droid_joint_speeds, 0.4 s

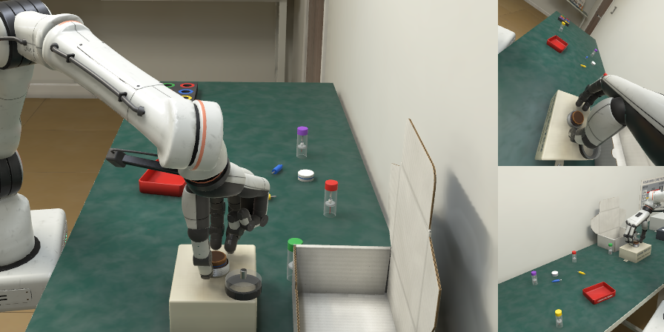R joints 55 27 76 -5 118 -159, 458 -356 903, 2 4 -100, 47 88 4, 56, tips 21 28 177, 34 105 178, 9 105 178, -14 57 93, -30 56 85. Torso joints 329. Camera 338 -1325 1472, 16 90 -40, 99 -17 1

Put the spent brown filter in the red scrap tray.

[0.00, 0.00, 0.00, 0.00, 0.00, 0.00, 0.67, -0.001, 0.013, 0.000, -0.002, -0.010, 0.000, 0.000, -0.013, 0.000, 0.000, 0.000, 0.000, 0.000, 0.000, 0.000, 0.000]
